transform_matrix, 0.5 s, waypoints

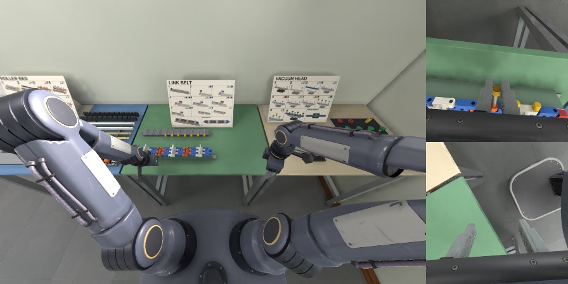R 321 -233 191, 0 0 -100, -93 37 0, 67. L 412 318 60, 34 1 -94, -2 100 0, 12. Base. Head 0 53. Camera 46 0 740, 60 0 -80, 0 -100 0
right matrix: -0.369 -0.929 -0.005 0.321 -0.929 0.369 -0.004 -0.233 0.006 0.003 -1.000 0.191; gripper: 0.067
left matrix: -0.942 -0.025 0.336 0.412 -0.022 1.000 0.010 0.318 -0.336 0.002 -0.942 0.060; gripper: 0.012
base: 0.000 0.000 0.000
head: 0.000 0.925

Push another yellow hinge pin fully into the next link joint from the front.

right matrix: -0.369 -0.929 -0.005 0.321 -0.929 0.369 -0.005 -0.233 0.006 0.003 -1.000 0.191
left matrix: -0.941 -0.024 0.337 0.426 -0.022 1.000 0.010 0.318 -0.337 0.002 -0.942 0.061; gripper: 0.000
head: 0.003 0.923
